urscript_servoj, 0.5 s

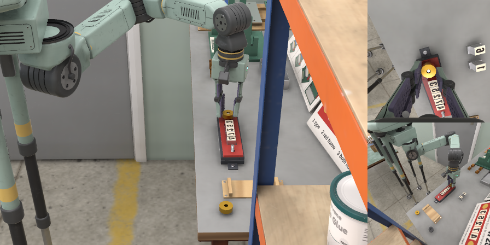R joints -58 97 78 114 78 98 54, 661 -2 840, 0 0 -100, 93 -37 0, 27. Torso joints 556. Camera 421 -1228 1601, 8 84 -54, 99 -10 -1
servoj([-1.0094, 1.7012, 1.3550, 1.9968, 1.3578, 1.7083, 0.9350])
rq_move(197)
set_torso([0.556])

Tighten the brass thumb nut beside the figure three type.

servoj([-1.0059, 1.7049, 1.3557, 1.9930, 1.3570, 1.7117, 2.1169])
rq_move(208)
set_torso([0.555])
